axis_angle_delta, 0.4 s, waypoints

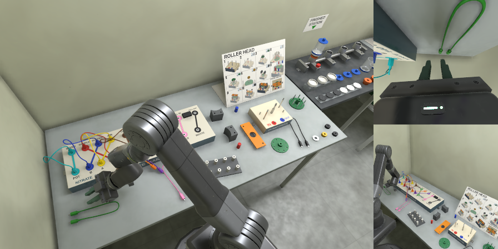R 523 336 73, 26 76 -59, -97 22 -14, 24. Base. Camera 58 265 1009, 45 -40 -80, -61 -79 5

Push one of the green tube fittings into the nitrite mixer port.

position: -0.2 5.0 -2.1; rotation: 0.35 0.80 -0.49 9.4
base: 0.0 0.0 0.0
